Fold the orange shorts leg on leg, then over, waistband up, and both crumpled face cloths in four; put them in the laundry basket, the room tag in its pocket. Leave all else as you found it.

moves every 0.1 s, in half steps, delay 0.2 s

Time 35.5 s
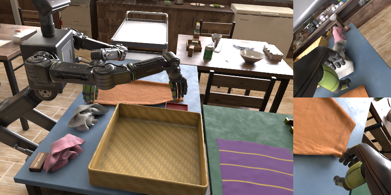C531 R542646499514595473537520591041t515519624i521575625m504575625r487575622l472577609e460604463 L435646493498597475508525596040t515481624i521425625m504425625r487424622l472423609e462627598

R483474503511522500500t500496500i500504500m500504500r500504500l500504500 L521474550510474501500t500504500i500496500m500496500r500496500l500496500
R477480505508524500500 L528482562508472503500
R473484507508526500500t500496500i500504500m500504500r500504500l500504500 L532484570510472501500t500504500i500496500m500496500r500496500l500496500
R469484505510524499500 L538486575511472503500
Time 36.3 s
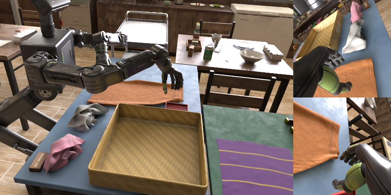C531 R531637501508599485566506575058t514510624i521583625m504583625r487583622l472586609e453600447 L449637521501600491469509594057t515489624i521417625m504417625r487416622l472414609e460614619

R458494508511524500500t500496500i500504500m500504500r500504500l500503499 L549494573510472501500t500504500i500496500m500496500r500496500l501497499
R458494508511524500500t500497500 L548496565511472503500t500503500
R458496508510526501500t500496500i500503500m500503500r500504500l500503499 L546496556510472501500t500503500i500497500m500496500r500497500l500497499
R458498508507526501500i500502500e483490480 L546496550506470500500m500498500
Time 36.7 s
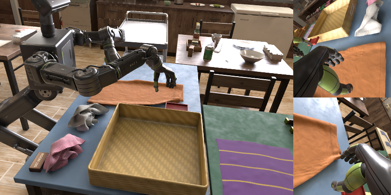C531 R522636503506599491579501562066t515507624i521587625m504588625r487588622l473588610e448599440 L459636536500600498450502586066t515494624i521413625m504413625r487412622l473411609e455612632

R459500507504528501500t500497500i500503500m500503500r500503500l500505498e485486484 L546500544503468500500t500503500i500497500m500497500r500497500l500497499
R458500508504528501500 L546502541500468500500
R456502510504528501500t500497500i500503500m500503500r500502500l500503499 L546504539500468500500t500503500i500497500m500497500r500497500l500498499
R453504510504530501500t500498500 L548504537500468500500
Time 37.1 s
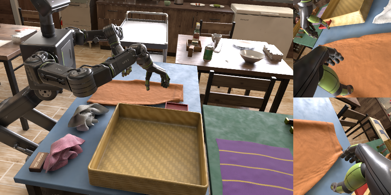C531 R514636504504600494590499544072t515503624i521590625m504591625r487591622l473590609e444597436 L470637546500600500431500572072t515497624i521410625m504410625r487409622l473407608e452611638

R452506508504530501500t500497500i500502500m500502500r500502500l499505498 L549506536501468499500t500503500i500498500m500498500r500498500l500499500
R450506507504528501500 L549508533501468499500t500502500l500498500
R450508507504528501500t500498500i500502500m500502500r500503500l500503499 L549510530500470500500t500502500i500498500m500498500r500497500
R449510508504528501500i500502500 L551510526500470500500m500498500l500499499
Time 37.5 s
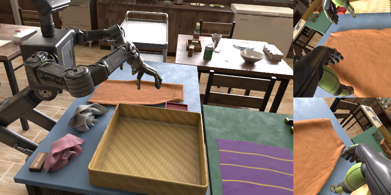C531 R504638506502600497597499524078t515500624i521593625m504593625r487593622l473593608e443597434 L481638554500600500416500554077t515500624i521407625m504407625r487407622l472405607e450612641

R448512509503528503500t500498500i500503500m500502500r500502500e503490506 L552510524501468499500t500502500i500498500m500498500l500497499
R452512508503526503500i500502500 L547512519500472497500m500498500
R458512508503522503500m500502500r500501500l500501499 L539512514500476497500i500498500r500499500
R469508505501516501500 L528508509500482500500e506498492
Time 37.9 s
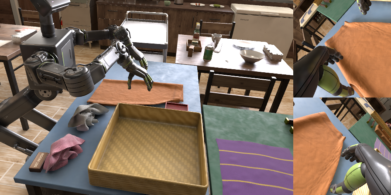C531 R493641507501600499600499504082t515498624i521596625m504595625r487595622l473596607e443595434 L492641559500600500406500534081t515502624i521405625m504405625r487405622l473405607e450613640

R480504503501508501500 L518504504500490500500e504496493
R490500501500504500500l499503499 Le501496499
R496498501500502500500
R499498501
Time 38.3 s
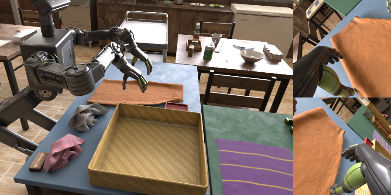C531 R489642508500600500600500495083t515498624i521596625m504596625r487596622l473594607e443596435 L497643560500600500403500525083t515502624i521404625m504404625r487404622l473404606e451613639

hold
hold
R497506500 L499506499
R497518500 L499516499
R499534501 L499530499
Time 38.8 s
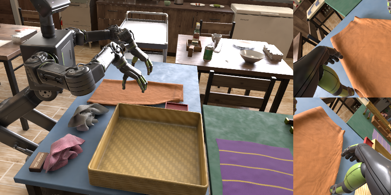C531 R489642508500600500600500495083t515498624i521596625m504596625r487596622l472597606e444596435 L497642560500600500403500526083t515502624i521404625m504404625r487404622l473404606e451613639

R500546500 L499542499
R500550500e504522499 L497548497
R500548500e504518501 L497546497
R499536501 L499534499
